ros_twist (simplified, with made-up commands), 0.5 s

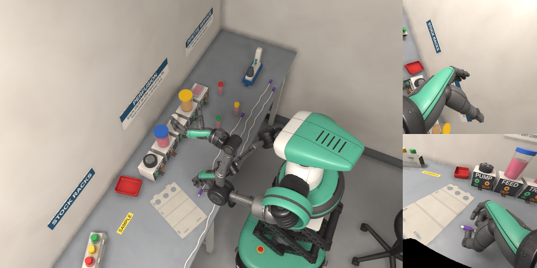R 454 178 43, 2 46 -89, 100 -5 0, 16, tips 17 25 107, 17 68 108, 6 44 74, -10 40 66, -21 39 60. L 536 117 558, 76 -62 18, -64 -71 28, 96, tips 15 12 123, 21 -106 124, 4 -106 125, -13 -107 122, -28 -104 102. Base. Camera 97 776 1594, 27 -48 -83, -89 -46 -3

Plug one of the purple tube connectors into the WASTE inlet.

right_twist: {linear: {x: 0.011, y: 0.004, z: -0.067}, angular: {x: 0.01, y: 0.01, z: 0.08}}
right_gripper: {position: 0.013}
right_thumb: {thumb_x: 0.001, thumb_y: 0.006, thumb_z: 0.000}
right_index: {index_x: 0.000, index_y: -0.006, index_z: 0.000}
right_middle: {middle_x: 0.000, middle_y: 0.000, middle_z: 0.000}
right_ring: {ring_x: 0.000, ring_y: 0.000, ring_z: 0.000}
right_little: {little_x: 0.000, little_y: 0.000, little_z: 0.000}
left_twist: {linear: {x: 0.000, y: 0.000, z: 0.000}, angular: {x: 0.00, y: 0.00, z: 0.00}}
left_gripper: {position: 0.096}
left_thumb: {thumb_x: 0.000, thumb_y: 0.000, thumb_z: 0.000}
left_index: {index_x: 0.000, index_y: 0.000, index_z: 0.000}
left_middle: {middle_x: 0.000, middle_y: 0.000, middle_z: 0.000}
left_ring: {ring_x: 0.000, ring_y: 0.000, ring_z: 0.000}
left_little: {little_x: 0.000, little_y: 0.000, little_z: 0.000}
cmd_vel: {linear: {x: 0.000, y: 0.000}, angular: {z: 0.000}}
